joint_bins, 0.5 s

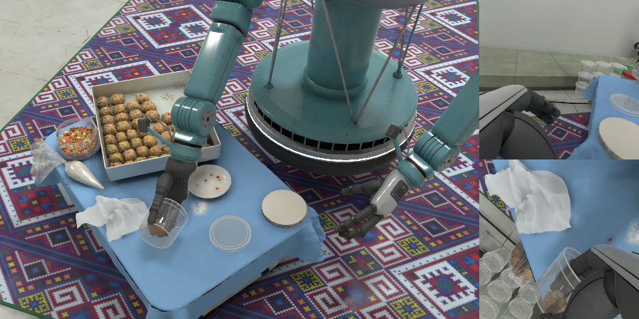R joints 28 -7 13 57 6 -15 163, 601 -262 89, 98 -6 -18, -18 2 -98, 31, tips 15 24 124, 21 69 125, 4 70 125. L joints 32 18 -65 42 27 28 61, 420 87 39, 3 -75 -66, -100 -4 0, 92, tips 15 7 124, 21 -100 125, 4 -100 125. Torso joints 23. Camera 1102 39 851, -67 -18 -72, -28 96 2

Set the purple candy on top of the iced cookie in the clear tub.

137 129 124 144 96 58 160 42 128 128 128 128 128 128 128 128 128 128 128 128 127 128 128 128 244 128 128 128 128 128 128 128 128 128 128
